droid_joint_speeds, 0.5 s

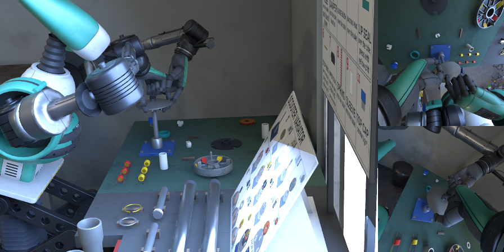R joints 132 27 -86 125 94 -53 31, 357 117 153, 2 7 -100, 27 96 7, 23, tips 15 22 124, 15 76 125, 6 45 63, -10 42 56, -22 41 51. L joints 115 69 -79 110 139 -106 93, 374 173 181, -75 -62 -21, -16 -14 98, 0, tips 33 -78 95, 28 -110 121, 6 -40 64, -10 -38 59, -22 -38 55. Torso joints 92. Base. Camera 615 -1486 626, -9 94 -32, 100 7 -7

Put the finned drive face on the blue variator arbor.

[-0.01, 0.01, 0.00, 0.01, 0.00, 0.00, 0.00, 0.74, -0.002, -0.040, 0.010, -0.004, 0.041, 0.008, 0.000, 0.000, 0.000, 0.000, 0.000, 0.000, 0.000, 0.000, 0.000, 0.00, 0.00, 0.00, 0.00, 0.00, 0.00, 0.00, 1.00, 0.000, 0.000, 0.000, 0.000, 0.000, 0.000, 0.000, 0.000, 0.000, 0.000, 0.000, 0.000, 0.000, 0.000, 0.000, 0.000, 0.000, 0.000, 0.000]
